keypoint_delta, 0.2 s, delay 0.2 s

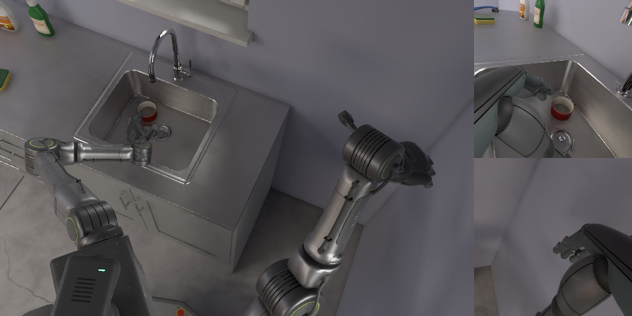R 340 867 401, 0 100 0, 93 0 37, 114, tips 18 -13 147, 25 124 148, 5 125 149, -15 125 145, -33 123 122. L -291 1609 959, 40 72 57, 82 0 -58, 114, tips 18 12 147, 28 -123 148, 7 -124 149, -12 -48 78, -25 -46 71. Camera 2580, 3 89 45, 100 -3 0

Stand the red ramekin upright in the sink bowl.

R500500500500500500500500500 L513461438506497489516497502t500500500i500500500m500500500r500500500l500500500
